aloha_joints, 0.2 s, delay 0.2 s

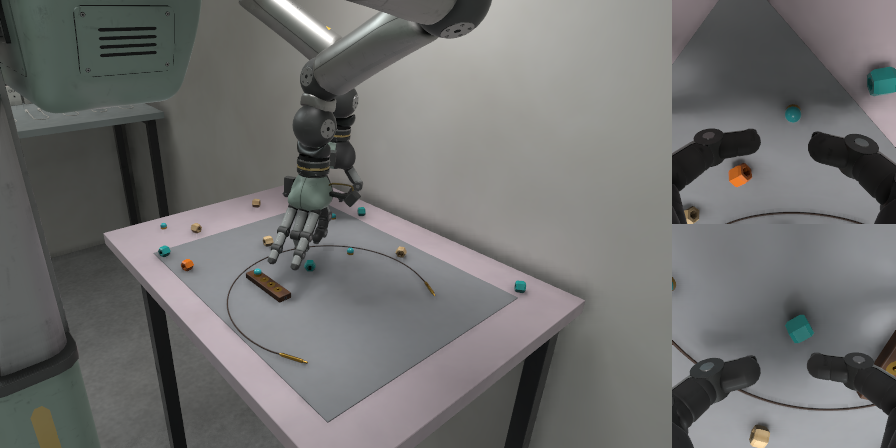R joints 81 8 -118 100 -64 -10 -22, 379 -16 42, -7 -3 -100, -91 -40 7, 29, tips 0 -24 129, 23 103 129, 0 22 130, -23 103 129. L joints 87 13 -126 75 -58 8 -76, 556 130 46, -5 5 -100, 65 -76 -7, 29, tips 0 25 129, 23 -103 129, 0 -22 130, -23 -102 129. Torso joints 890. Base. Camera -137 -668 487, 60 67 -43, 75 -66 2
[1.527, 0.235, -2.200, 1.305, -1.004, 0.131, -1.322, 0.23, 0.000, 0.025, 0.129, 0.023, -0.103, 0.129, 0.000, -0.022, 0.130, -0.023, -0.102, 0.129, 1.420, 0.133, -2.064, 1.744, -1.116, -0.170, -0.387, 0.23, 0.000, -0.024, 0.129, 0.023, 0.103, 0.129, 0.000, 0.022, 0.130, -0.023, 0.103, 0.129, 0.890, 0.000, 0.000, 0.000]

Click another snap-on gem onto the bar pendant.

[1.527, 0.236, -2.199, 1.308, -1.005, 0.130, -1.321, 0.23, 0.000, 0.025, 0.129, 0.023, -0.103, 0.129, 0.000, -0.023, 0.130, -0.023, -0.103, 0.130, 1.498, 0.091, -2.137, 1.511, -1.053, -0.007, -0.980, 0.23, 0.000, -0.024, 0.130, 0.023, 0.103, 0.129, 0.000, 0.022, 0.130, -0.023, 0.103, 0.129, 0.890, 0.000, 0.000, 0.000]
